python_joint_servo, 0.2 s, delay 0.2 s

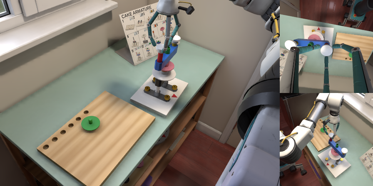R joints 102 80 -88 116 97 -101 -33, 460 -455 332, 0 0 -100, 34 94 0, 51, tips 0 -32 199, 28 16 199, -27 16 199. Torso joints 424. Base. Camera 86 277 830, 39 -62 -69, -81 -58 7
arm.servo_j([1.779, 1.395, -1.535, 2.018, 1.699, -1.765, -0.583])
arm.gripper.move(0.051)
arm.move_thumb(0.000, -0.032, 0.199)
arm.move_index(0.028, 0.016, 0.199)
arm.move_middle(-0.027, 0.016, 0.199)
torso.move(0.424)
base.move(0.000, 0.000, 0.000)

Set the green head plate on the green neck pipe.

arm.servo_j([1.821, 1.298, -1.481, 1.995, 1.764, -1.838, -0.502])
arm.gripper.move(0.026)
arm.move_thumb(0.000, -0.020, 0.198)
arm.move_index(0.017, 0.009, 0.198)
arm.move_middle(-0.016, 0.009, 0.198)
